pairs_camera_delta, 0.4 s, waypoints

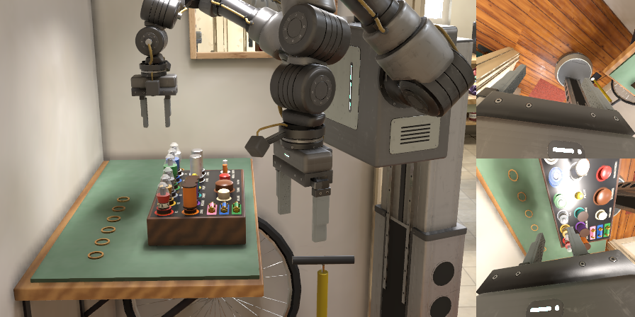R -209 -93 1603, 2 96 29, 100 -2 0, 45. L 98 95 977, 2 96 29, -36 -26 89, 110. Base. Camera 644, -2 -96 -29

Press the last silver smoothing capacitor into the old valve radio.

R: position x=-4 y=+0 z=-3 rotation rx=-0.2 ry=-0.1 rz=+0.1 | L: position x=+0 y=-1 z=+1 | base forward=+0 left=+0 turn_left=+0.0
